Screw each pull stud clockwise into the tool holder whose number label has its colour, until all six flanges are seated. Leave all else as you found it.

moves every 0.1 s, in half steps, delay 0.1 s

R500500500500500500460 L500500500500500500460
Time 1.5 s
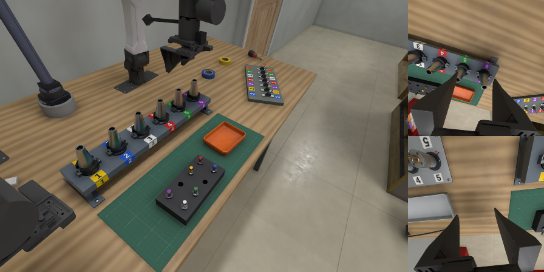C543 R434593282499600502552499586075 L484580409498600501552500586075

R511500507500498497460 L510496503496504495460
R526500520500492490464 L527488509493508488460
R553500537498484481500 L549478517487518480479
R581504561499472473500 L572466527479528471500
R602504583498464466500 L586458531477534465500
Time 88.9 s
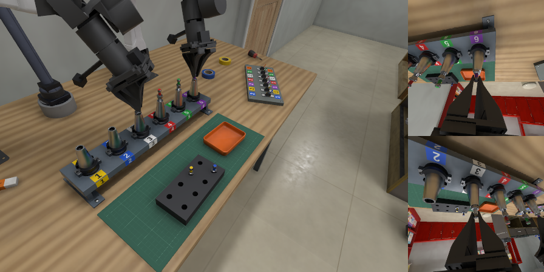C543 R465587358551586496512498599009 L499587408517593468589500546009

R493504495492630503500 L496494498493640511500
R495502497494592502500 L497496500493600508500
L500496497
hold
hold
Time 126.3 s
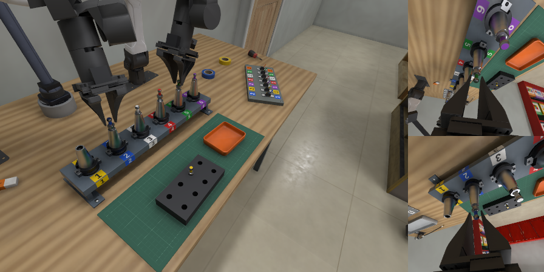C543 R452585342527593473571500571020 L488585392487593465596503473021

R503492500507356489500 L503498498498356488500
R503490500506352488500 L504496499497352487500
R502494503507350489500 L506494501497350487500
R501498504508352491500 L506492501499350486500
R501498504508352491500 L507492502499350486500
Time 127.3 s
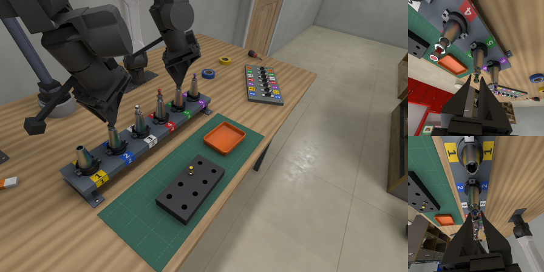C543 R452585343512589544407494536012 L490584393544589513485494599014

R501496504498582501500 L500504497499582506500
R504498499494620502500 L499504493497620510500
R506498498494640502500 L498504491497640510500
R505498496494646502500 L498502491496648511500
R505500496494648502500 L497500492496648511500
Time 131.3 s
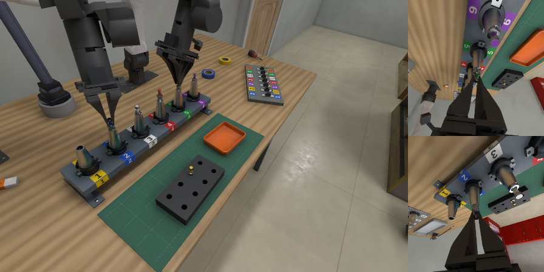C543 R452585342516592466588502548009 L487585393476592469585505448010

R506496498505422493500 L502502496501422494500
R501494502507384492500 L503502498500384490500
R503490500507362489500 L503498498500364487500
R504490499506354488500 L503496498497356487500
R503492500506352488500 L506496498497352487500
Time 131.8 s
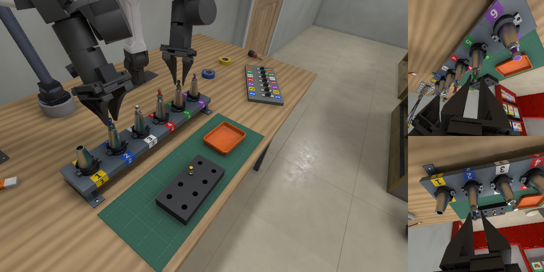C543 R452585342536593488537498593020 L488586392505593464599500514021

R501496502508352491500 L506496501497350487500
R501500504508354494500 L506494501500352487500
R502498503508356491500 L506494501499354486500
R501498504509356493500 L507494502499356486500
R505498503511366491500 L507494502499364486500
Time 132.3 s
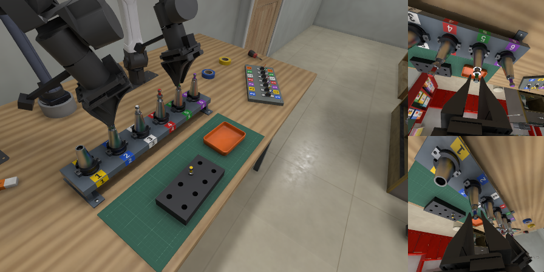C543 R451585343528591532434494575020 L489585393541591492532494595021

R502498503509386493479 L504494502500386487480
R501498504505448493500 L504496502501448494500
R501496504500520497500 L503500500498518501500
R501496502497582502500 L502502496499582506500
R503498498494620502500 L499504493497620510500
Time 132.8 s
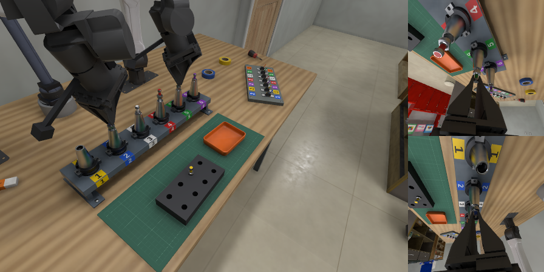C543 R452585344513589544408494539009 L490585394544589512487493599010

R505498496494638502500 L498504491496640511500
R505498496494646502500 L497504492496648511500
R503500495492650503500 L495500491496650511500
R505500493491650505500 L494498492496650511500
R503500495490650503500 L495498494494650512500
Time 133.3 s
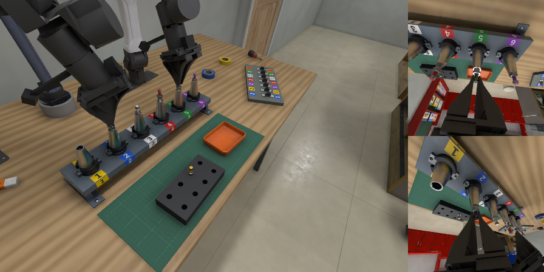C543 R452586343537592514475495597009 L489586393529593476572495570010

R502500493490650503500 L493496495494650512500
R501500494490648503500 L493496498496648514500
R499500493490632503511 L492496499494632512511
R501496494494558499500 L493498498497558505500
R503494495502474496500 L496500495498474497500
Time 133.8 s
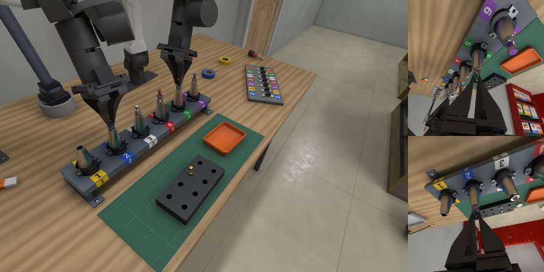C543 R452586342524593471574501567013 L488586392485593466595504468011

R504494499505404493500 L501500494499404493500
R502494503508368491500 L505500496500370490500
R501492502506354488500 L503498498498356488500
R504490502506350488500 L506496498497350487500
R504494505507352489500 L506494501497350487500
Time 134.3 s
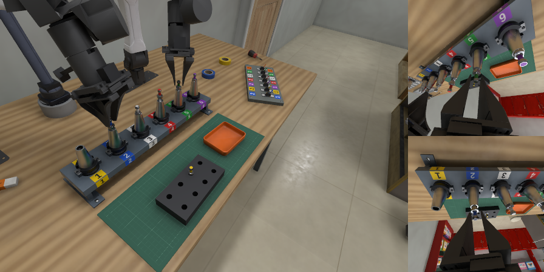C543 R452586342537593493527497596020 L488586392509593465597499524021

R501498504507352492500 L507492502499350486500
R501498504508352491500 L507492502499352486500
R498496504509354493500 L507492502499354486500
R504496505511364491500 L507492499499362486500
R504496505509386493480 L506494501500384487480
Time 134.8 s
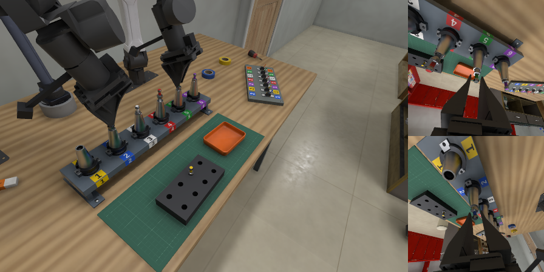C543 R451585343524590535426494567020 L489585393542591497522493597021

R501496504506450495500 L504498502499448493500
R499496506502520499500 L502502503498518501500
R502498503497582502500 L502504496498582507500
R504500499494620502500 L499506493497620510500
R506500498494640502500 L498506491497640510500
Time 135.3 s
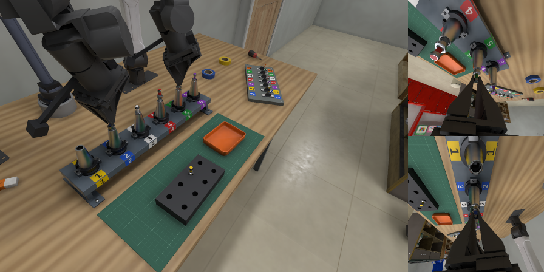C543 R452585344516589542411494546009 L490585394544590509495493600010

R506500498494646502500 L498504491496648511500
R505500496492648503500 L497502492496650511500
R506502495492650503500 L497500492496652511500
R503502495491650502500 L495500494494650512500
R503502495491648505500 L495498497494650512500
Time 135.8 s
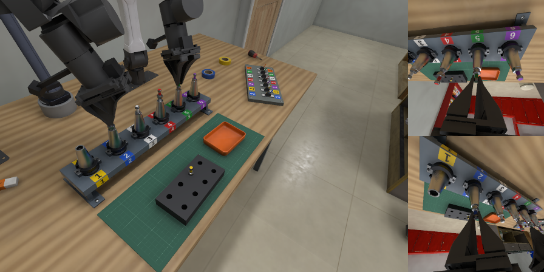C543 R452586343539592500509497600009 L489586392517593468591498542010

R501502494491648505500 L493498498496650514500
R499502496490632503511 L494498499496632511511
R501498494496560498500 L496500498497558505500
R502496496502474496500 L498500497499472498500
R503494500505404493500 L501500494499404493500
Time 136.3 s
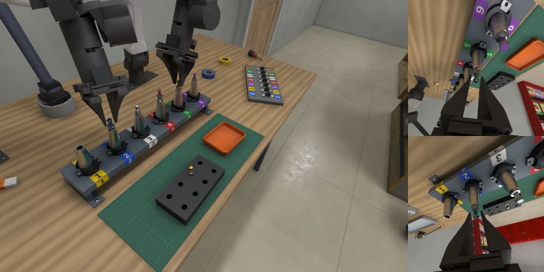C543 R452586341522592469580501560020 L487586392482593467591504460021

R502494503507368492500 L506500498498368488500
R503492500507356489500 L503498498497356487500
R503492500507352489500 L504496499497352487500
R501494502507350489500 L504494499497350487500
R501498504508352491500 L506494501500350487500
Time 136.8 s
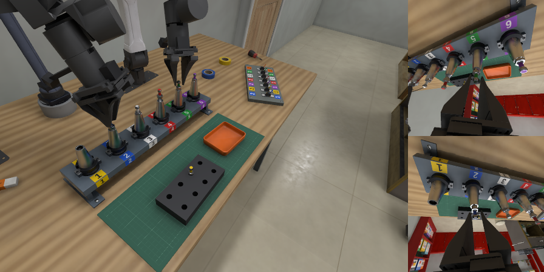C543 R452586342539592502505496600020 L489586392519593468589497545021

R501498504510354490500 L506494501499352486500
R498498504509356493500 L507494502499354486500
R502496506509362493500 L508492501499362486500
R504496505509384493479 L507494502500384487479
R502496506505448493500 L504496502499448493500
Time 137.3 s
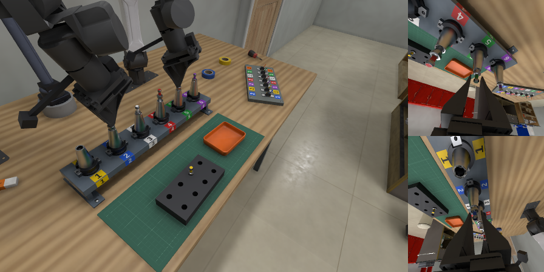C543 R451585343518590541414493551020 L490585393544590505502493600021

R502496503500520497500 L501500502498520501500
R500498503497582502500 L500502497498582507500
R503498500495622504500 L498504494497620510500
R503498498494640502500 L497504492496640511500
R505498496494646502500 L495502491496646511500
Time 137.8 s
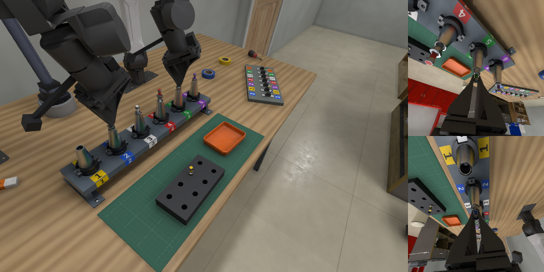C543 R452585344523590538422494562009 L490585393543590500514493599009

R503500495492648503500 L495500491496650511500
R503502495491650505500 L495498494496652511500
R502502496491650505500 L493496495494650512500
R501502494491648505500 L493496498494650512500
R499500496491646505500 L494496499494648512500
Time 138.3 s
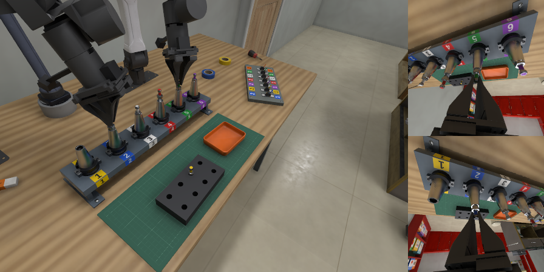C543 R452586342537592490531498595009 L488586392508593464598500521009

R498500494490636503500 L493496501494638512500
R499500496491598502500 L496496501495596509500
L499496498497550505500
R502500499496518501500
hold
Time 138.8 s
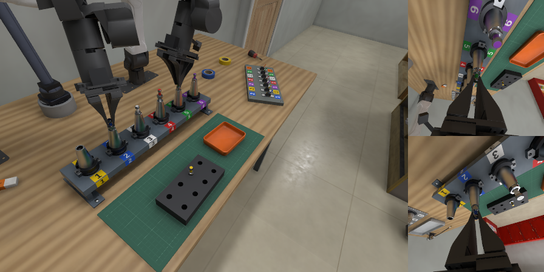C543 R452586342517592466587502550009 L487586392476592469586505449009

L502498499
hold
R502500499497494500511 L502498499498494501511
R503498498500462497500 L500498497499462498500
R504496499505422493500 L502500496501422494500
